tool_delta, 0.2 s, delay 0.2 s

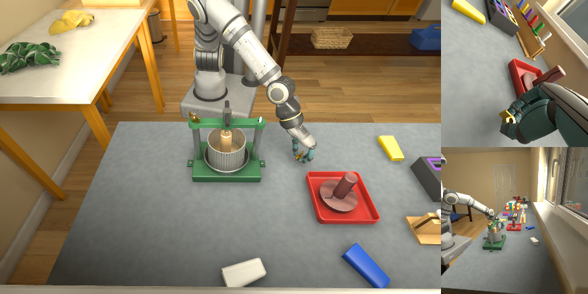R 243 544 456, 0 100 0, 68 0 -73, 11, tips 13 28 104, 18 51 105, 3 51 105. Base. Camera 576, 0 74 67, 100 0 0

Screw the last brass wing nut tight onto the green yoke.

R468473401499500506489t501510497i500494498m500496498 B500500500
